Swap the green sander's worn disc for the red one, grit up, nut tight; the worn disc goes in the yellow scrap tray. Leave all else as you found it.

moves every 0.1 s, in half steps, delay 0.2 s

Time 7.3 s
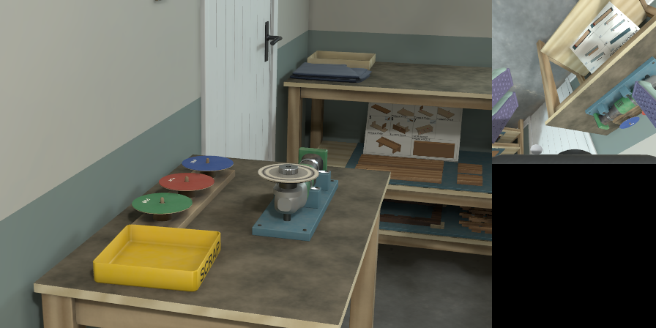C517 R635594620463592513415472455120e737576634

hold
B501502500
B505509500
B510517500
B515525500
B519532500
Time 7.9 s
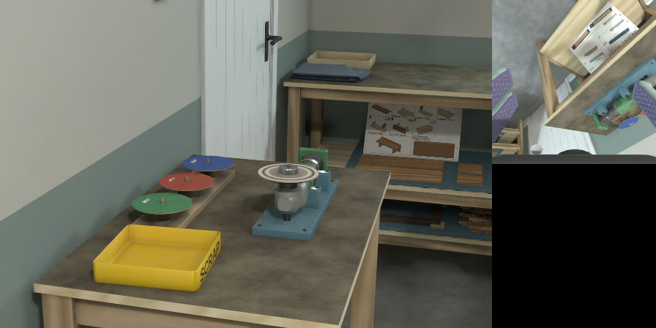C517 R632594618463592513415472455120e733576632

B522536500
B523538500
B523538501
B521535500
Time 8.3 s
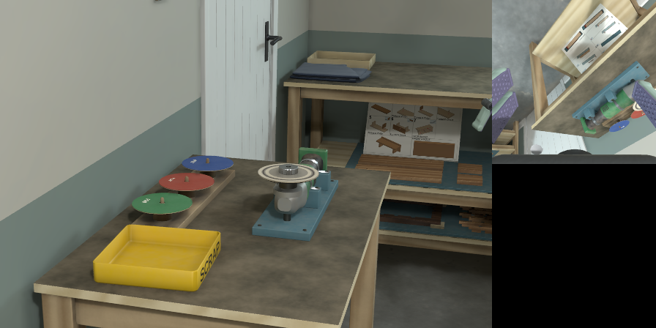C517 R618594608463592513415472455120e719576622

B518531500
B514525500
B510516500
B505508500
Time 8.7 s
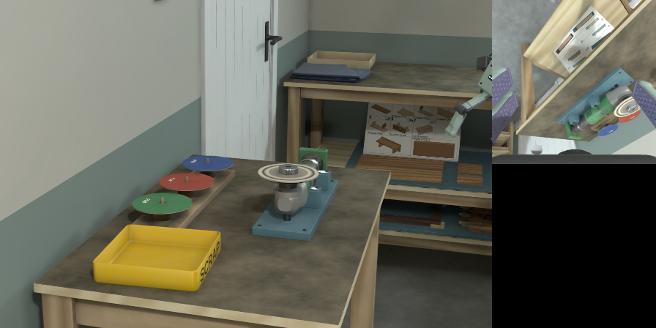C517 R605594599463592513415472455120e706576613

hold
hold
hold
hold
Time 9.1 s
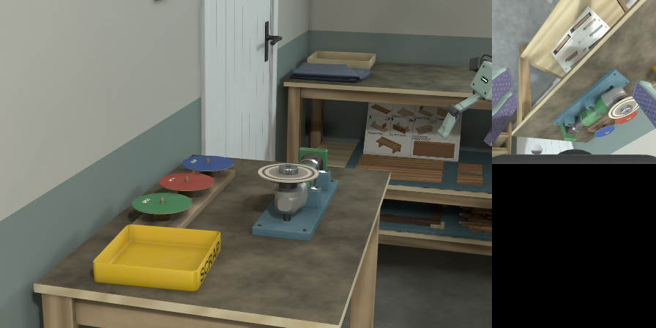C517 R603594597463592513415472455120e705576612

hold
hold
R479504509498508498460
R456506519495516495460
R432510529493526493460e431456525
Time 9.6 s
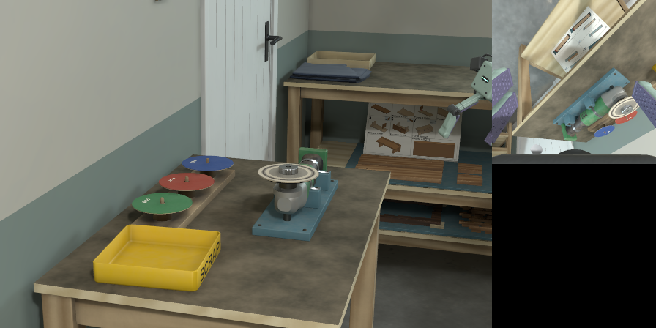C517 R603594598463592513415472455120e704575612

R417512538491532493460e398480549
R407514541489534492460e383492555
R405514542489536492460e378500550
R409514539491536491465e387490530
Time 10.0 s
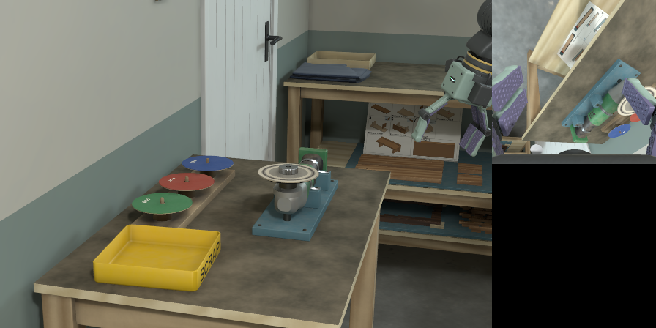C517 R590596603469594514408474471100e691569617

R407514539492536491500e397478514
R405514540492536491500e394488511
R407512539491536493500e391508513
R407514541491536493500e392510507
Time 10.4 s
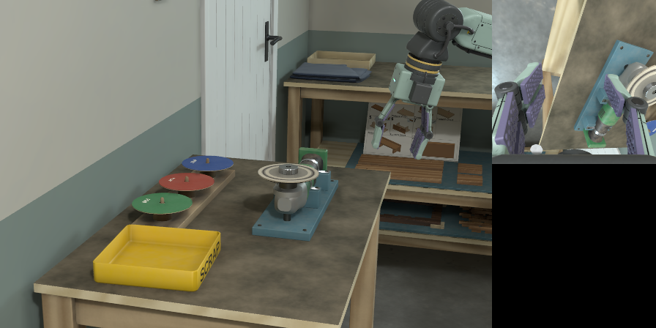C517 R571599612480597512402481498063e667567624

R407514539491534491500
R407514539491534491500
R407514539491536493500
R407514541491536493500
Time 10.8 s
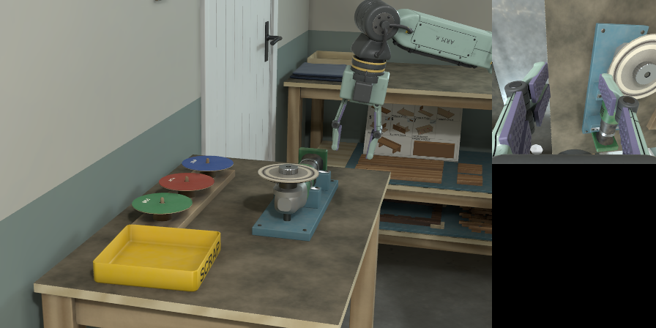C517 R549602621491599507404490527056e637567624

R409514539491534493500
R424512530493528493500
R447508521497520496500
R473504510500512500500
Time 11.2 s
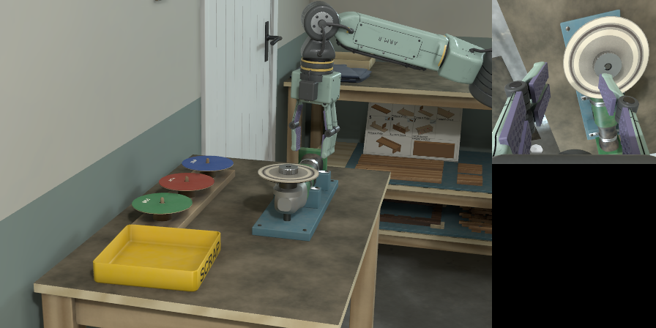C517 R530605629499600501414499551056e614570617

R491502506
hold
hold
R494518501
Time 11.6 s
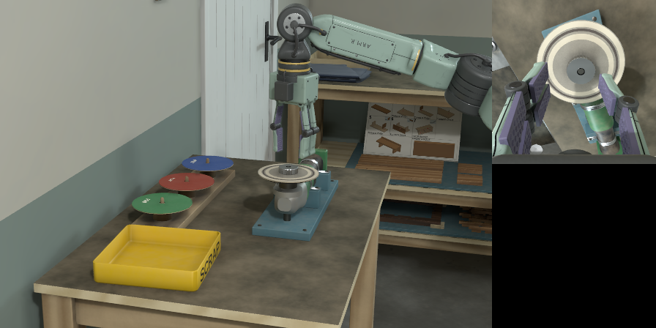C517 R525605632500600500418500557056e610571615

R488536504
R489546506
R494540503
R498528502
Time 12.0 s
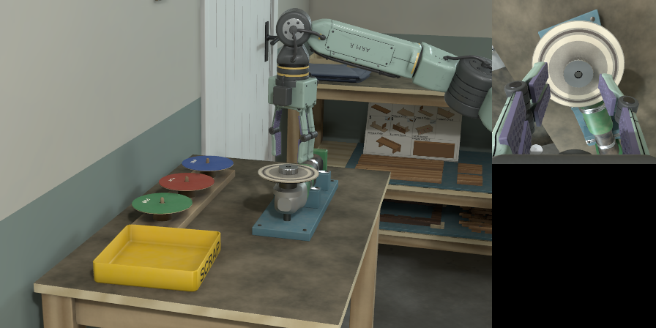C517 R523611632500600500418500557056e609573616

R500518500
R500508500
hold
hold
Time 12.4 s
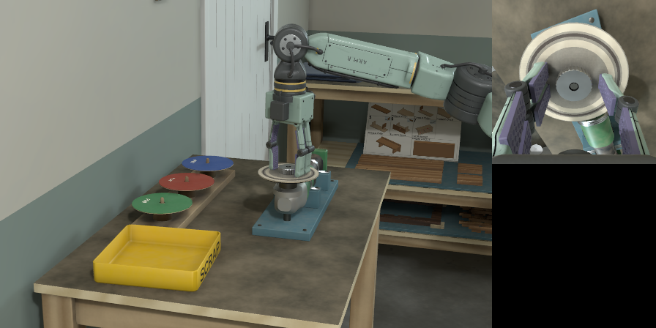C517 R523616632500600500418500557056e610575617

R500502500500500500473
hold
hold
hold
hold
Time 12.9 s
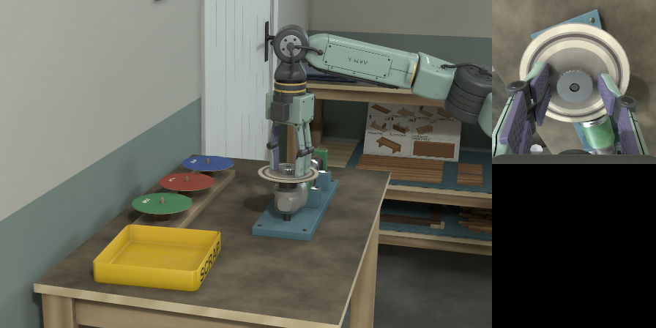C517 R523616632500600500418500557048e610575617

hold
hold
hold
R500504500500474500500
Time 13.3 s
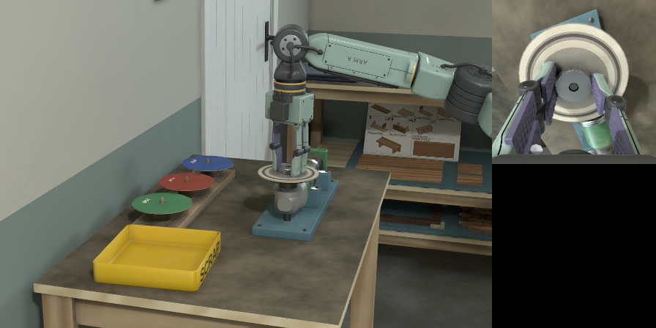C517 R523616633500600500418500557038e610575617

R500504500500430498500
R500502500500398498500
R500502502500390500500
R498502502500388500500
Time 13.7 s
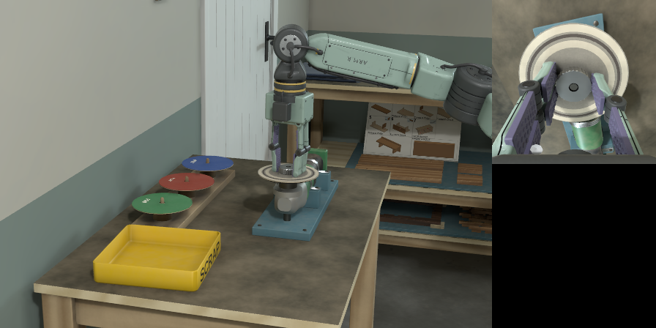C517 R523616632500600500407500537038e609576617

R498502502500386500500
R496502503500386500500
R494502501500386500500
R494502501500384502500
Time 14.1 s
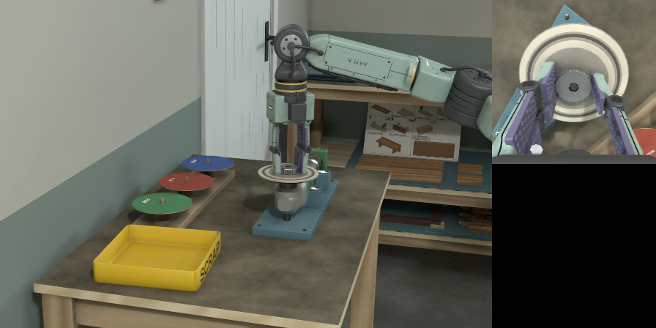C517 R523616632500600500409500458038e609577618

R494502501500388502500
R494502501500386502500
R492502499500386502500
R491502497500384502500
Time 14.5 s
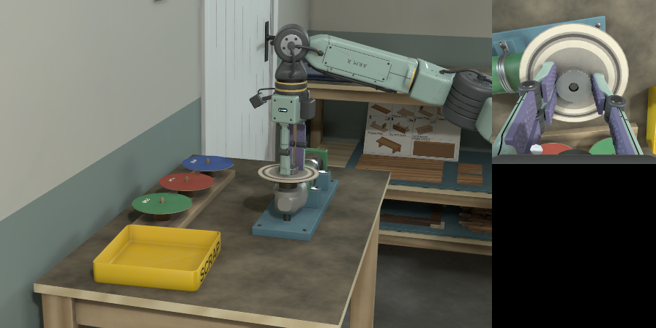C517 R524615633501600500478500402038e609579619

R491502497498388502500
R491502497498384502500
R493502495498384502500
R493502495498384502500
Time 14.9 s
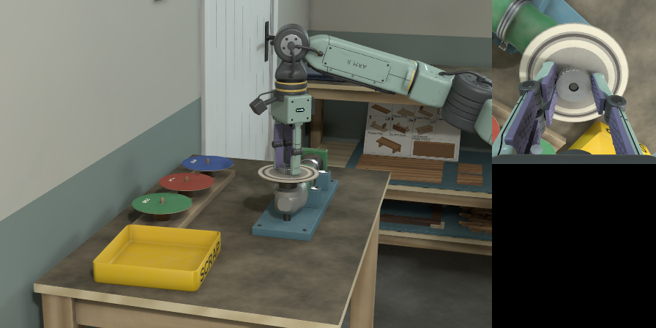C517 R524615633501600501557500418038e608580619

R493502493498386500500
R495502493498388500500
R495502493498388500500
R497502492498386500500e500496500
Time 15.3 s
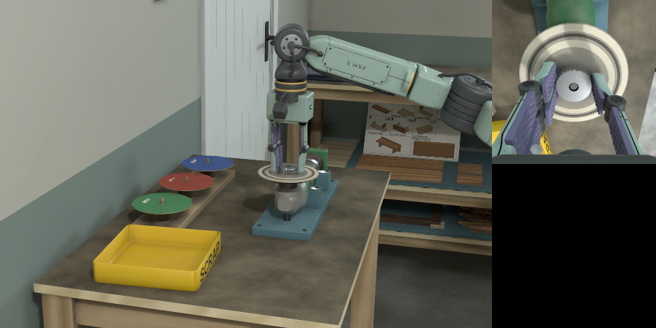C517 R523615634500600501599500487038e608581619

R497502492498386498500e499492496
R499502492498386498500e498500498
R499502492498386498500
R499502492498408498500
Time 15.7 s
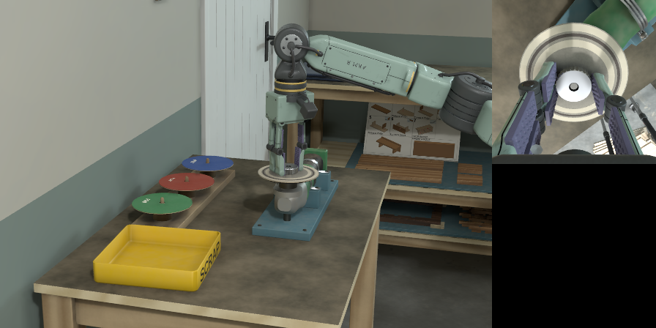C517 R523615633500600501578500563038e608581619

R501502494498456498500
R501502494498486498500
hold
hold
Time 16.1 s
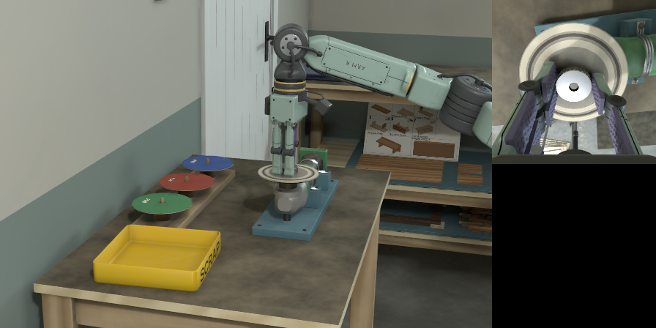C517 R523615633500600500537500593038e608581619

R500500500500500500500
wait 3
R500500500500500500510
hold
hold
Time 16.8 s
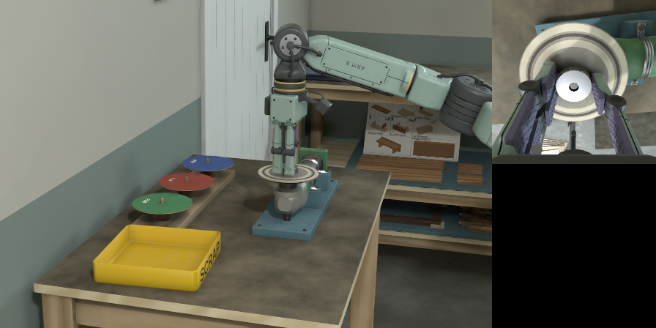C517 R523615633500600500537500593038e608581619

R500500500
R500500498500516500500
R501502496498558500500
R501502496498592500500
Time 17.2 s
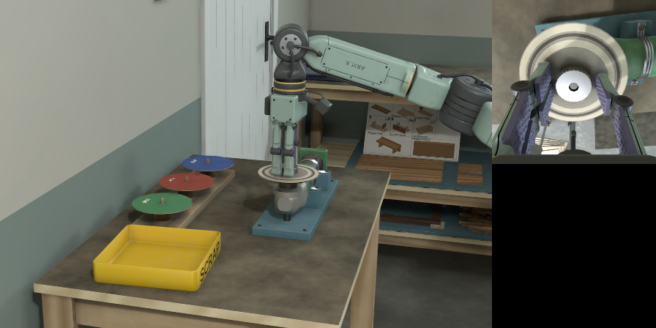C517 R523615633500600500537500593048e608581619

R502502500500608500500
R500500500500610500500
R500500500500608500500
R500500500500610500500
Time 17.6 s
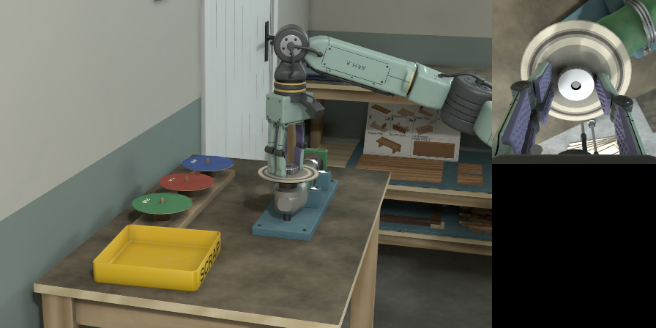C517 R523616633500600500587500549048e608580619

R500500500500608500500
R500500500500608500500
R500500500500608502500
R500500500500608502500
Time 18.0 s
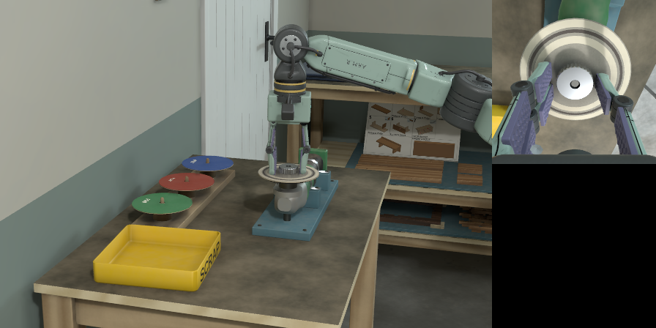C517 R523616633500600500596500471048e609579618

R500500500498610500500
R500500498498612500500
R500500500500608500500
R500500500500610500500
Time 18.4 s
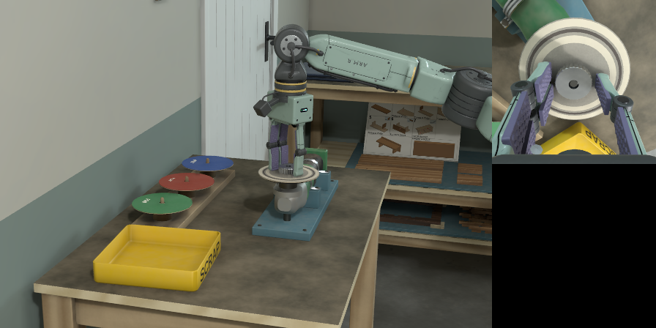C517 R523616633500600500545500411048e609577618

R500500500500610500500
R500500500500608500500
R500500500500610500500
R500500500500608500500
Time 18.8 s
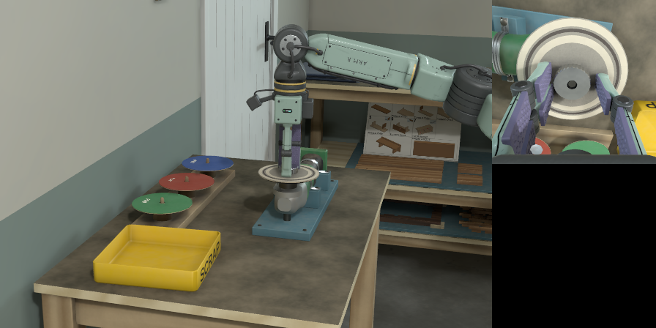C517 R523616633500600500465500406048e609575617

R500500500500610500500
R500500500500612500500
R500500502502610500500
R500500500500610500500
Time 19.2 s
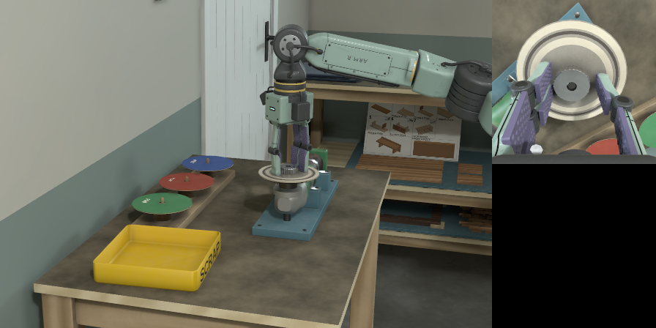C517 R523616633500600500409500459048e610573616

R500500500500608500500
R500500500500608500500
R500500500500610500500
R500500500500612500500
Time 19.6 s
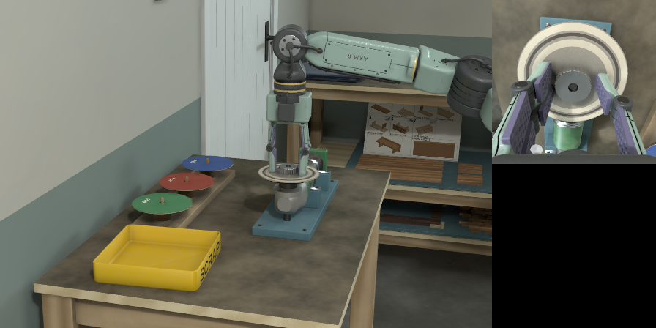C517 R523616633500600500408500538048e610571615

R500500500500610500500
R500500500500594500500
R500500500500552500500
R500500500500516500500
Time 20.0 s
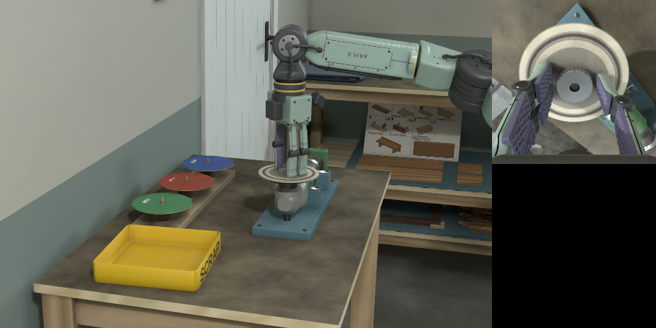C517 R523616633500600500463500593048e610568614

hold
hold
R500500500500500500490
R500500500500500500490
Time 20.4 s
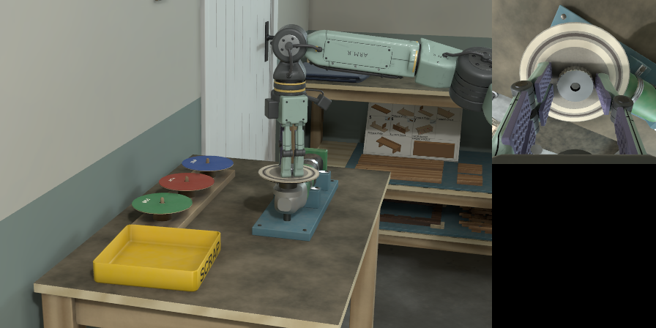C517 R523616633500600500477500597048e610568614

R500500500500500500490
R500500500500498500490
R500502498500498500490
hold
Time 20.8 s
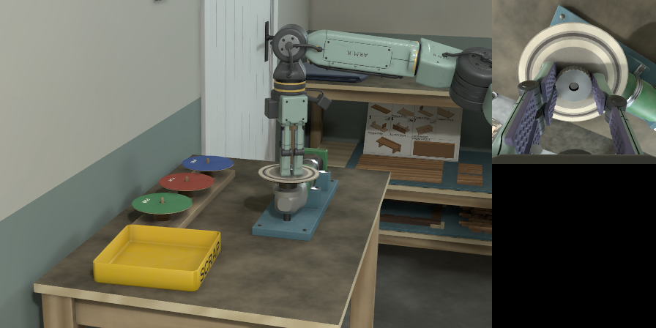C517 R523616633500600500477500597039e610568614

hold
hold
R500500498500484500500
R500500498500442500500
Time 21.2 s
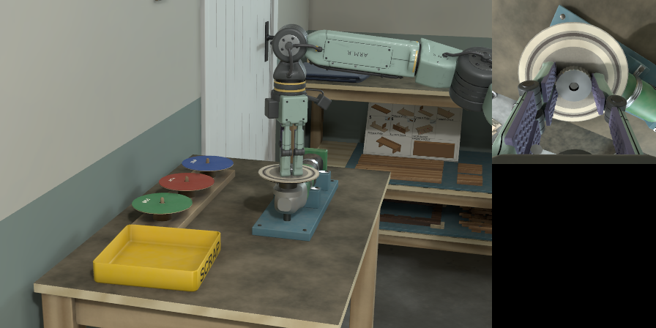C517 R523616633500600500477500597038e610568614

R500500498500406500500
R500500498500392500500
R500500498500390500500
R500500498500390500500
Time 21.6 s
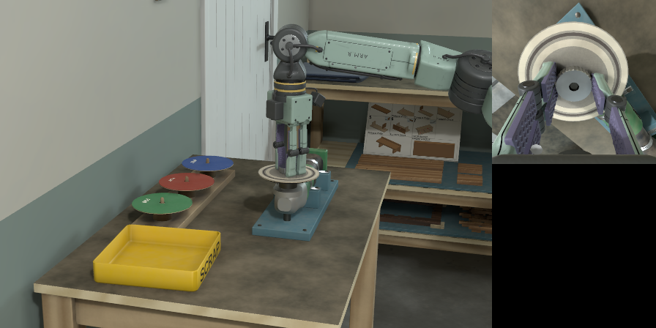C517 R523616633500600500428500569038e610570615

R500500500500390500500
R498500500500388500500
R498500500500388500500
R498500498500390500500
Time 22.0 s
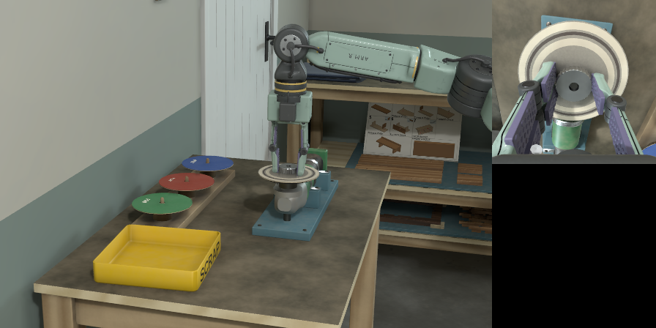C517 R523616633500600500400500496038e610572616

R498500498500392500500
R496500499500390500500
R496500499500392500500
R496500499500390500500
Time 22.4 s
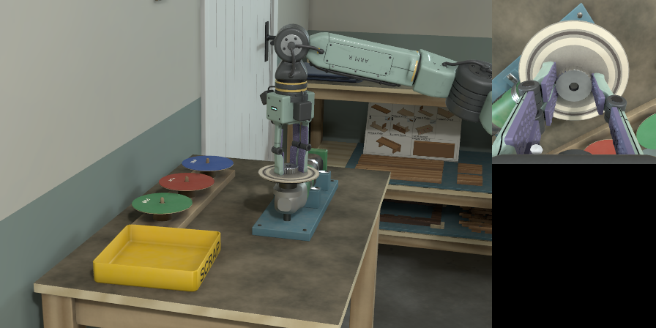C517 R523615633500600500426500432038e610574617

R496500499500388500500
R496500499500388502500
R495500497500390502500
R495500497498388502500
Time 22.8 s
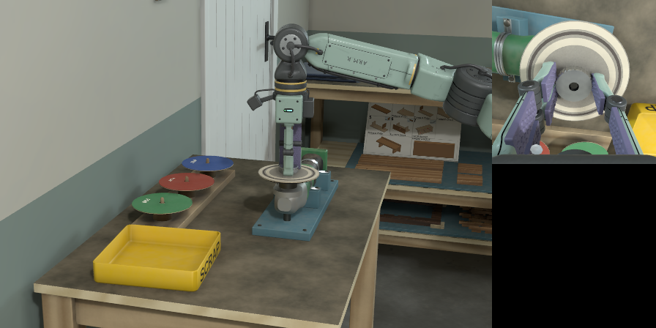C517 R523615633501600500507500400038e609576618

R495500497498388500500
R495500497498392500500
R495500495498392500500
R495500495498390500500
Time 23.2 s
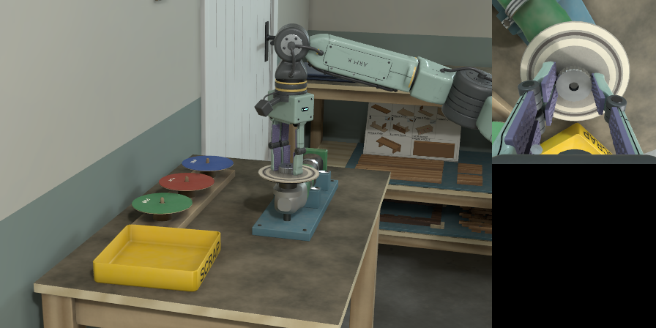C517 R523615633500600500577500437038e609578618

R497500494498390500500
R497500494498388500500
R497500494500390500500
R497500494500390500500
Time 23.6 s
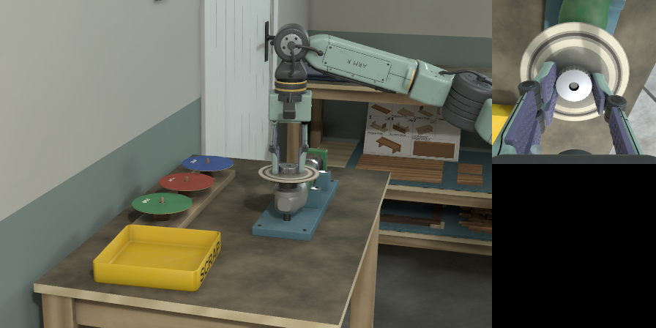C517 R523615633500600500599500512038e609580619

R497500494498392498500
R499500494498390498500
R499500494500406498500
R499500496500446500500
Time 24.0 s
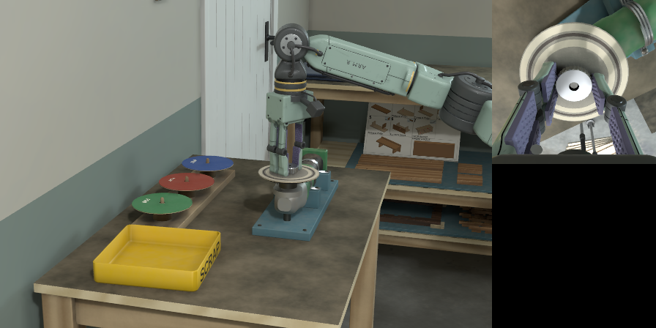C517 R523615633500600500561500579038e608581619

R499500496500482500500
hold
hold
R500500500
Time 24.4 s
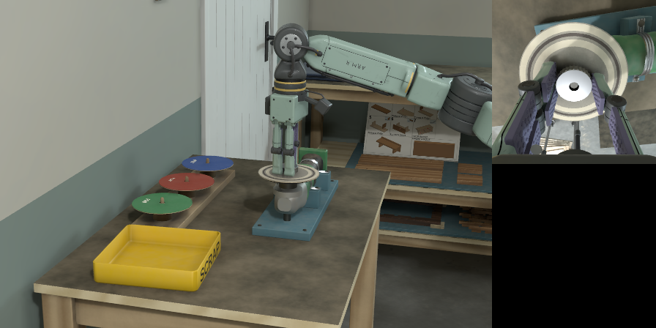C517 R523615633500600500540500592038e608581619

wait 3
R500500500500500500510
hold
hold
R500500500
R500500500500510500500
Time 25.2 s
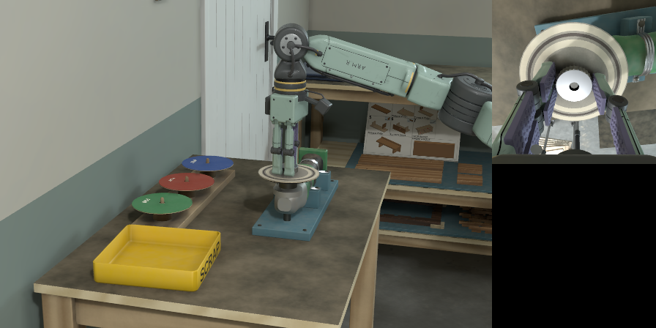C517 R523615633500600500540500592047e608581619

R500500498500550500500
R499500496500588500500
R500500498500606500500
R500500500500608500500
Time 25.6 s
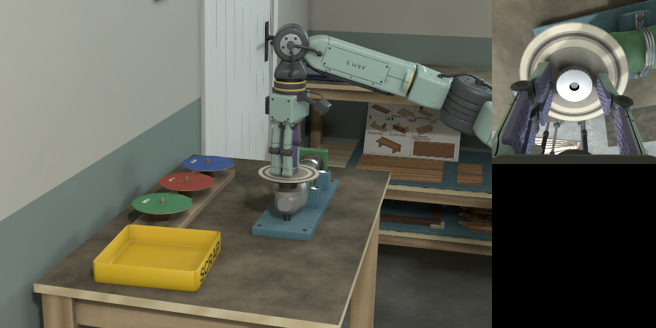C517 R523615633500600500561500579048e608581619

R500500500500608500500
R500500500500610500500
R500500500500608500500
R500500500500608502500
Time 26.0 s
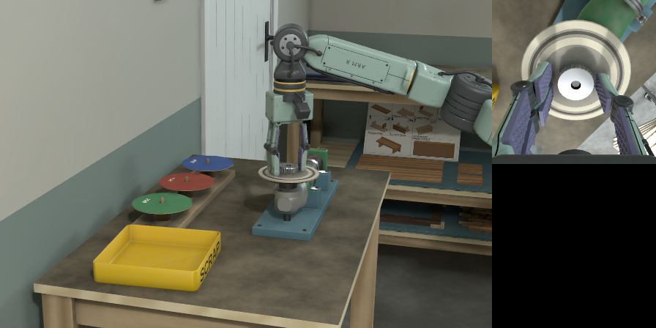C517 R523615633500600500599500511048e608579618

R500500500500610502500
R502500500500608500500
R500500500498610500500
R500500500500610500500
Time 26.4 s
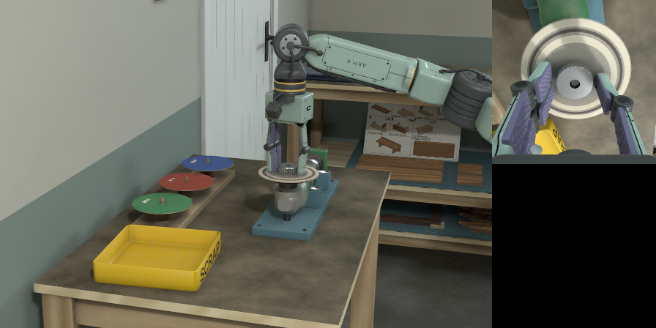C517 R523615633500600500583500444048e609578618

R500500500500608500500
R500498498500610500500
R500500500500610500500
R500500500500610500500
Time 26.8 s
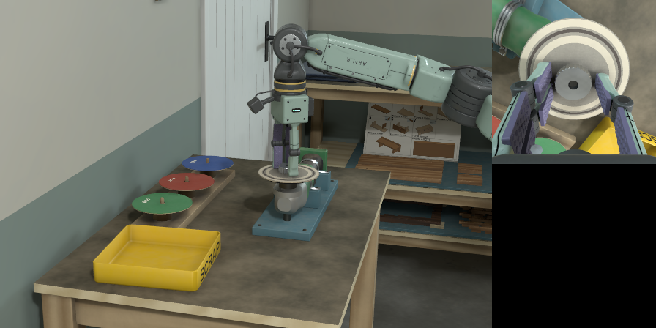C517 R523615632500600500508500400048e609576617

R500500500500610502500
R500500500502610500500
R500500500500608500500
R500500500500608500500
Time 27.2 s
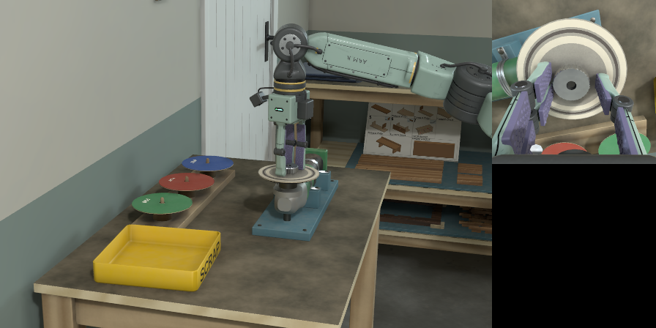C517 R523615633500600500433500426048e610574617

R500500502500610500500
R500498500500610500500
R500500500500608500500
R500500500500608500500
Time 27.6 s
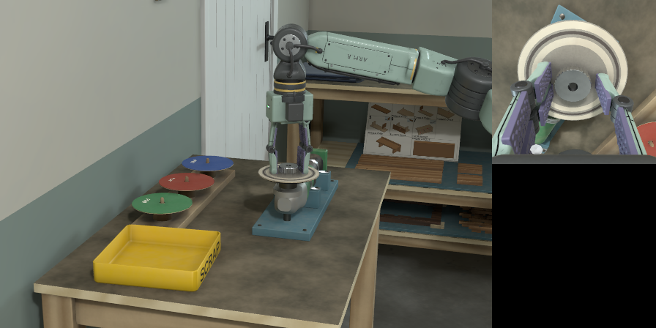C517 R523615633500600500400500497048e610572616

R500500500500610500500
R500500498500610500500
R500500500500610500500
R500500500500598500500
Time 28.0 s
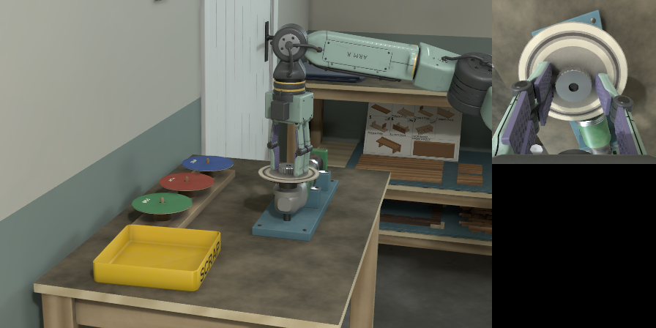C517 R523615633500600500421500562048e610570615

R500500500500562500500
R500500500
hold
R500500500500500500500
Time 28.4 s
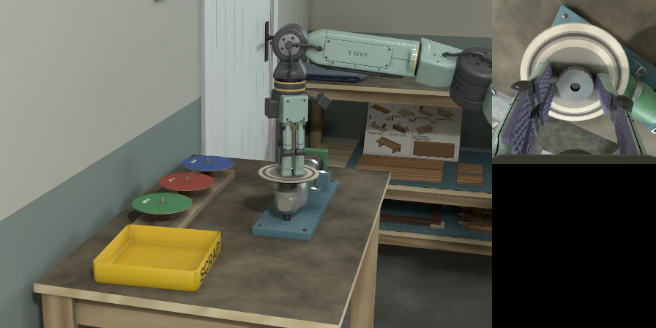C517 R523615633500600500477500597048e610568614

hold
hold
R500500500500500500481
hold
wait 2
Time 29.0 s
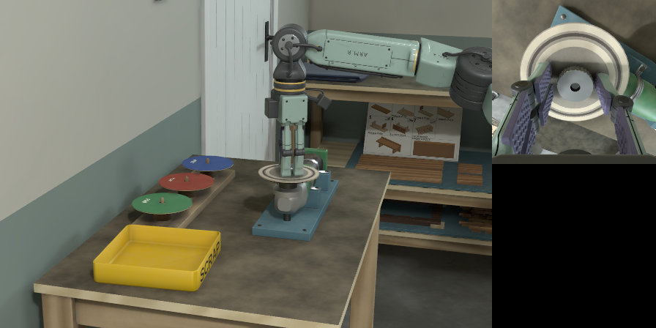C517 R523615633500600500478500598047e610568614

hold
hold
R502500498500488500500
R502500498500450500500
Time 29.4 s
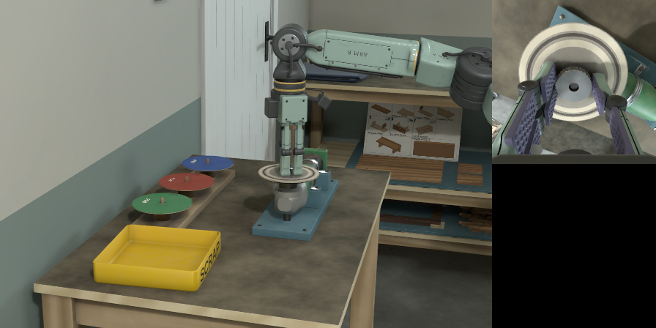C517 R523615633500600500478500598039e610567614

R500500498500412500500
R500500498500392500500
R500500498500390500500
R500500498500390500500
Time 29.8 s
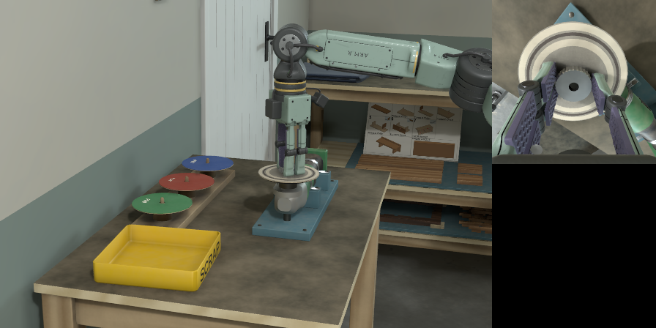C517 R523615633500600500447500585038e610569614

R500500498500390500500
R500500498500390500500
R498500498500390500500
R498500498500390500500
